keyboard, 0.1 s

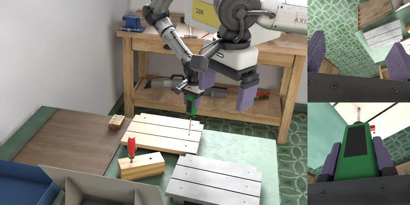R 191 863 1513, 0 100 0, -78 0 62, 42. L 149 355 667, 0 100 0, -60 0 80, 94. Base. Camera 1088, 1 50 87, 100 -2 0

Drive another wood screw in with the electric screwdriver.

R> x10
